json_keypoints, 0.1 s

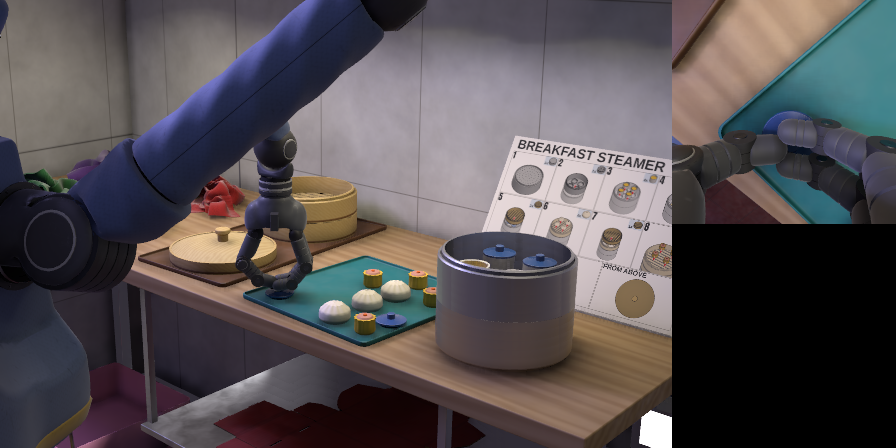R 502 -347 841, -2 0 -100, 37 -93 -1, 0, tips 0 -9 157, 15 4 159, -15 5 159. Base. Camera -1017 -1061 1455, 89 35 -28, 37 -93 0
{"arm": {"points": [503.6, -347.8, 960.8, 498.0, -338.1, 841.0, 505.4, -356.7, 840.8], "thumb": [0.0, -9.2, 157.3], "index": [15.2, 4.4, 158.6], "middle": [-15.2, 4.6, 159.1]}, "base": [0.0, 0.0, 0.000]}

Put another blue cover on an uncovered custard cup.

{"arm": {"points": [504.1, -349.7, 960.9, 498.7, -340.2, 841.0, 506.1, -358.8, 840.9], "thumb": [0.0, -5.1, 155.3], "index": [15.2, 2.8, 157.9], "middle": [-15.2, 1.5, 156.9]}}
